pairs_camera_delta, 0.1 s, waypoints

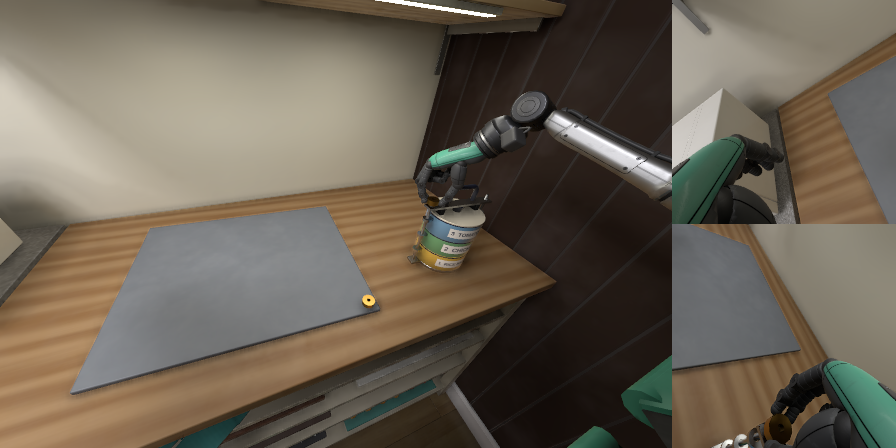R 226 -58 539, -5 81 59, -85 -34 40, 22, tips 15 29 124, 24 65 126, 6 65 126, -10 40 65, -21 40 59. L -445 30 166, -6 81 59, 52 53 -67, 96, tips 15 12 123, 21 -106 124, 4 -106 125, -13 -107 122, -28 -104 102. Base. Camera 460, 5 -80 -59

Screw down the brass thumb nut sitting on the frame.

R: position x=+1 y=+0 z=+1 rotation rx=-2.3 ry=+40.1 rz=+29.6 grip=-16 thumb thumb_x=+1 thumb_y=+11 thumb_z=-3 index index_x=-1 index_y=-7 index_z=-2 middle middle_x=+0 middle_y=-7 middle_z=-2 ring ring_x=+0 ring_y=+0 ring_z=-5 little little_x=+1 little_y=+0 little_z=-4 | L: position x=+0 y=+0 z=+0 rotation rx=+0.2 ry=+0.3 rz=+0.2 | base forward=+0 left=+0 turn_left=+0.0
